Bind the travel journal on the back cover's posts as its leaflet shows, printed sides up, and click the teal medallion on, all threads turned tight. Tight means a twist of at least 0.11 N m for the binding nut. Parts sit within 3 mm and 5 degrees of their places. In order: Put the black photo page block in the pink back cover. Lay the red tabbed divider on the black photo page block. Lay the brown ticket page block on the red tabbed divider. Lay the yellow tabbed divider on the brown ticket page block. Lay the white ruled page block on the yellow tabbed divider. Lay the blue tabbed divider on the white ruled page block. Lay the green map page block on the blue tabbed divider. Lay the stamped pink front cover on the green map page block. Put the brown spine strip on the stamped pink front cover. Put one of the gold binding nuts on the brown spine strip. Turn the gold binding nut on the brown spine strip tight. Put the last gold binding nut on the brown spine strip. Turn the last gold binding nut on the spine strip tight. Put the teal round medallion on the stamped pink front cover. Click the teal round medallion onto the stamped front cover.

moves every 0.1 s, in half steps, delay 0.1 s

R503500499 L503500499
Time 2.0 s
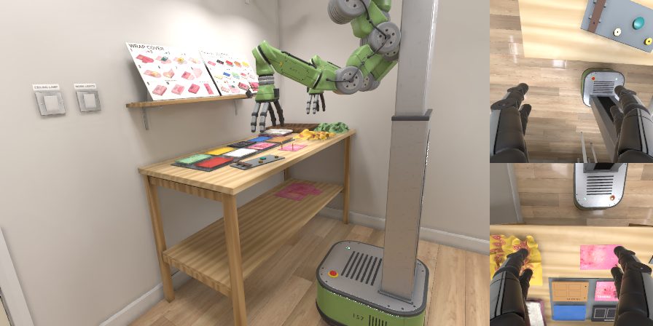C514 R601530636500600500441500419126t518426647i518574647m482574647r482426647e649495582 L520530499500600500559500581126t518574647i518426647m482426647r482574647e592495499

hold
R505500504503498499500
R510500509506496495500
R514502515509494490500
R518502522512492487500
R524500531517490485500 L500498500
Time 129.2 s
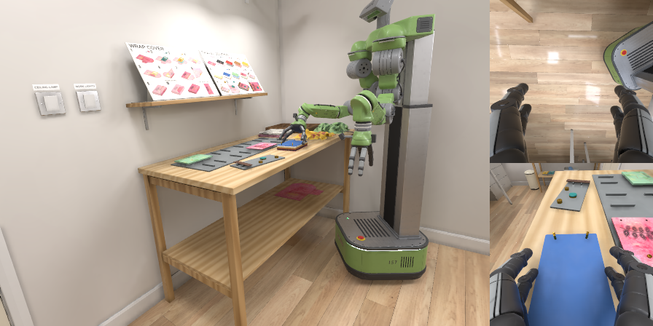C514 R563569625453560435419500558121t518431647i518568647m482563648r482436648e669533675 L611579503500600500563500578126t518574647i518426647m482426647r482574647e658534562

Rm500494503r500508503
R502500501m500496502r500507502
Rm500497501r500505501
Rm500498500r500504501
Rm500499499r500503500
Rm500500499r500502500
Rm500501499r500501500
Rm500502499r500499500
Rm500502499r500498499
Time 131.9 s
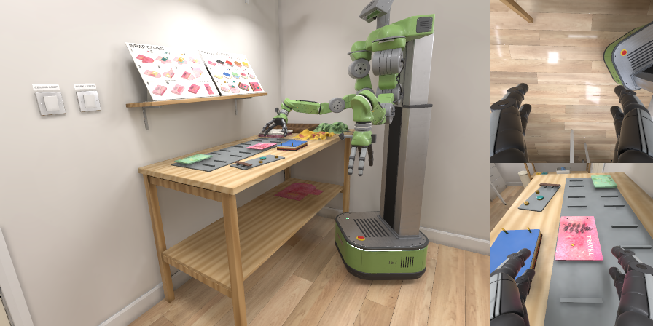C514 R539561660453561436420501560124t518430646i518570647m482570647r482430647e646527682 L611579503500600500563500578126t518574647i518426647m482426647r482574647e658534562

R444500585
R442498584
R444498585502504501500
R448498578
R456498568
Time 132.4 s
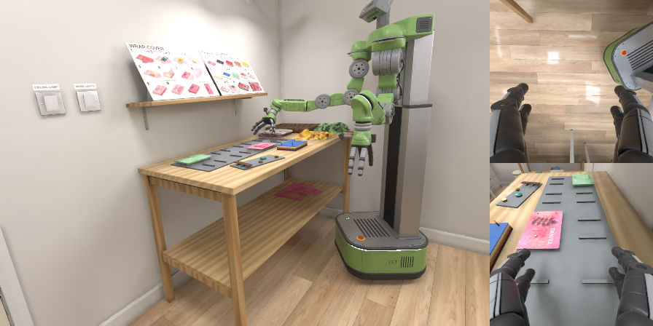C514 R524561683452561437421501561124t518430646i518570647m482570647r482430647e628520694 L611579504500600500563500578126t518574647i518426647m482426647r482574647e658534562

R464498554
R474500542503504499500
R487500521
R496498505502502501500
hold
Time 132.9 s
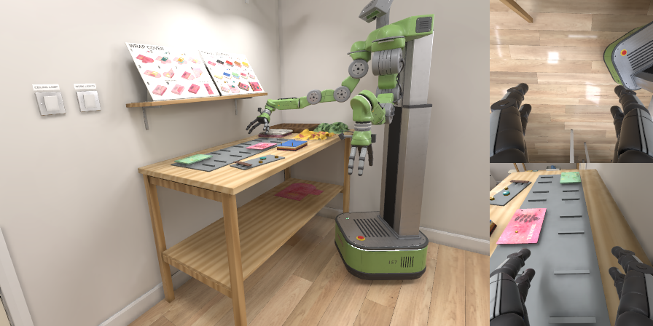C514 R516561694452562438421501562124t518430646i518570647m482570647r482430647e617513702 L611579504500600500563500578126t518574647i518426647m482426647r482574647e658534562

R503498499
hold
hold
B501501500
B504506500
B508512500
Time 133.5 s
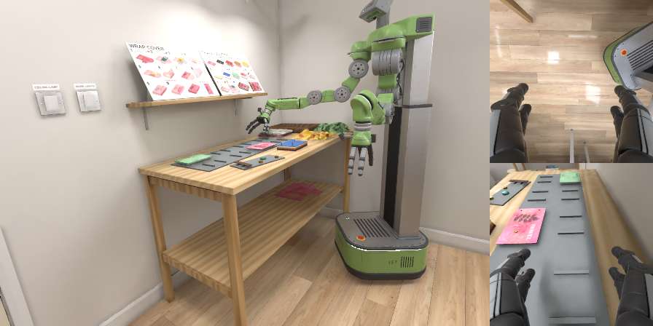C514 R516561693451562438422500562124t518430646i518570647m482570647r482430647e617513702 L611579504500600500563500578126t518574647i518426647m482426647r482574647e658534562

B513519500
B517525500
B521532500
B524537500
B528542500
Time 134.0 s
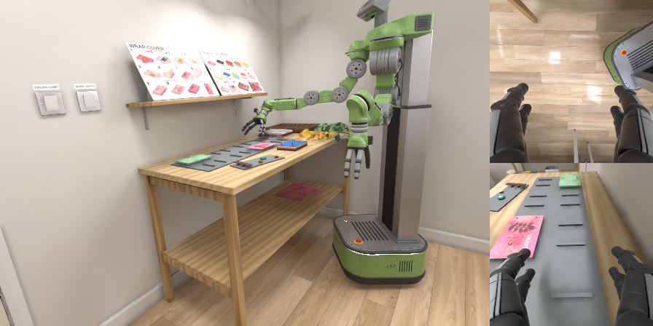C514 R508561683451562438422500562124t518430646i518570647m482570647r482430647e609513691 L603579493500600500563500578126t518574647i518426647m482426647r482574647e649534552

B531546500
B533550500
B535554500
B537557500
B539558500
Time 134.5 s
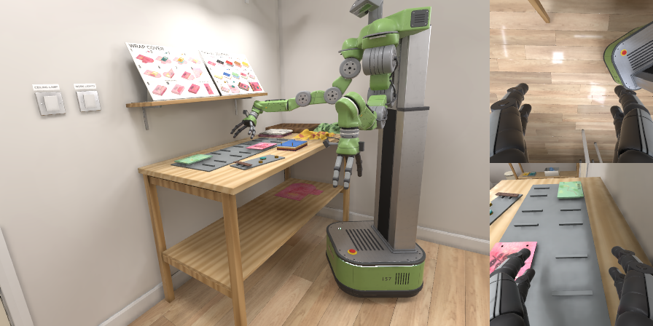C514 R489561659451562438422500562124t518430646i518570647m482570647r482430647e590513667 L584578469500600500563500578126t518574647i518426647m482426647r482574647e631534528

B540560500
B540560500
B540560500
B539559500
B538558500
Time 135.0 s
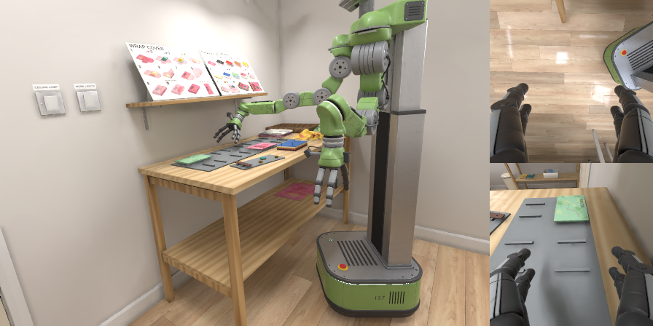C514 R465561628451562438422500562124t518430646i518570647m482570647r482430647e566513637 L560579439500600500563500578126t518574647i518426647m482426647r482574647e607534497

B537556500
B535553501
B533549501
B530544500
B526540499
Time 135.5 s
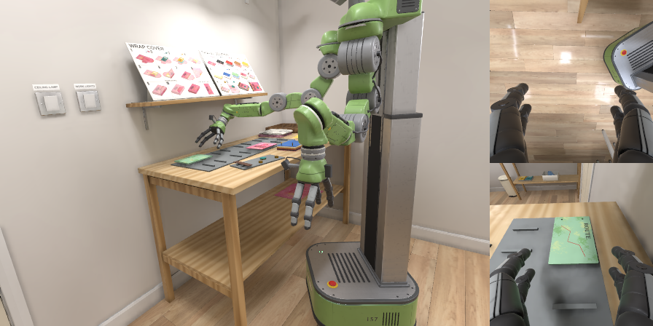C514 R443561600451562438422500562124t518430646i518570647m482570647r482430647e545513609 L539579410500600500562500578126t518574647i518426647m482426647r482574647e586534470

B523535500
B519529500
B515522500
B511516500
B507510500
